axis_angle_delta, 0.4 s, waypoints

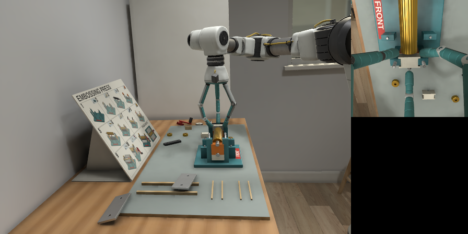R 403 -301 107, 0 -1 -100, 75 -66 0, 40, tips 0 -27 200, 23 13 199, -24 13 200. Base. Camera 556 721 379, -1 -97 -23, -100 2 -6

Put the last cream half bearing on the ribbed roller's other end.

position: 0.8 -5.4 1.8; rotation: 0.01 -0.02 -1.00 19.2; gripper: 4.4; thumb: 0.0 -0.2 0.0; index: 0.2 0.2 0.1; middle: -0.1 0.1 0.0
